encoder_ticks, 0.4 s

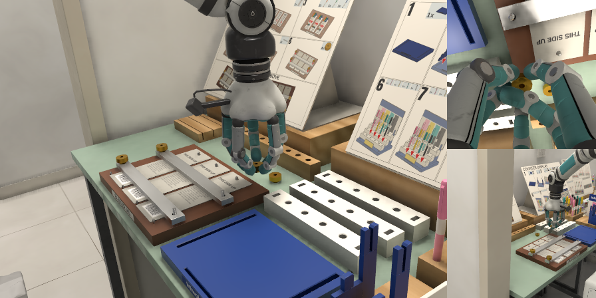R joints 26 34 91 0 55 -50, 580 -255 74, -1 1 -100, 92 40 -1, 17, tips 0 -18 146, 17 -5 148, -9 -11 122, -11 14 148, -18 -5 146. Torso joints 571. Base. Camera 205 -822 392, 45 81 -39, 85 -52 -9
2346,2435,3087,2048,2678,1483,17,0,-18,146,17,-5,148,-9,-11,122,-11,14,148,-18,-5,146,571,0,0,2048

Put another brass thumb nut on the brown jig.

2357,2389,3162,2040,2646,926,2,0,-16,146,6,0,142,-9,-11,122,-4,6,142,-13,-3,144,571,0,0,2048
